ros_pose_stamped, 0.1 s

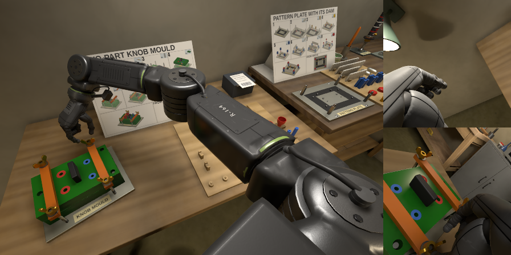R 609 -17 123, 0 -1 -100, -23 97 -1, 18, tips 13 18 104, 13 61 105, 5 37 62, -8 33 55, -18 33 50. L 477 344 345, 0 0 -100, -100 0 0, 81, tips 13 10 103, 18 -89 104, 3 -90 105, -11 -90 102, -24 -88 86. Base. Head -38 46. Camera 117 -48 537, 55 -43 -72, -62 -78 0
right_pose: {position: {x: 0.6093, y: -0.0170, z: 0.1227}, orientation: {x: 0.114, y: -0.993, z: 0.003, w: 0.001}}
right_gripper: {position: 0.0182}
right_thumb: {thumb_x: 0.0127, thumb_y: 0.0181, thumb_z: 0.1041}
right_index: {index_x: 0.0127, index_y: 0.0608, index_z: 0.1051}
right_middle: {middle_x: 0.0053, middle_y: 0.0368, middle_z: 0.0623}
right_ring: {ring_x: -0.0079, ring_y: 0.0333, ring_z: 0.0554}
right_little: {little_x: -0.0177, little_y: 0.0329, little_z: 0.0503}
left_pose: {position: {x: 0.4766, y: 0.3440, z: 0.3446}, orientation: {x: 0.707, y: -0.707, z: 0.000, w: 0.002}}
left_gripper: {position: 0.0806}
left_thumb: {thumb_x: 0.0126, thumb_y: 0.0103, thumb_z: 0.1033}
left_index: {index_x: 0.0177, index_y: -0.0890, index_z: 0.1043}
left_middle: {middle_x: 0.0034, middle_y: -0.0895, middle_z: 0.1052}
left_ring: {ring_x: -0.0106, ring_y: -0.0901, ring_z: 0.1021}
left_little: {little_x: -0.0237, little_y: -0.0879, little_z: 0.0857}
base: {forward: 0.0000, left: 0.0000, turn_left: 0.000}
head: {pan: -0.669, tilt: 0.797}

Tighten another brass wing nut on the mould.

right_pose: {position: {x: 0.6104, y: -0.0183, z: 0.1169}, orientation: {x: 0.090, y: -0.996, z: 0.003, w: -0.004}}
right_gripper: {position: 0.0132}
right_thumb: {thumb_x: 0.0127, thumb_y: 0.0221, thumb_z: 0.1041}
right_index: {index_x: 0.0127, index_y: 0.0568, index_z: 0.1051}
right_middle: {middle_x: 0.0045, middle_y: 0.0368, middle_z: 0.0624}
right_ring: {ring_x: -0.0080, ring_y: 0.0333, ring_z: 0.0554}
right_little: {little_x: -0.0172, little_y: 0.0330, little_z: 0.0503}
left_pose: {position: {x: 0.4763, y: 0.3434, z: 0.3449}, orientation: {x: 0.707, y: -0.707, z: 0.000, w: 0.001}}
base: {forward: 0.0001, left: 0.0000, turn_left: 0.000}
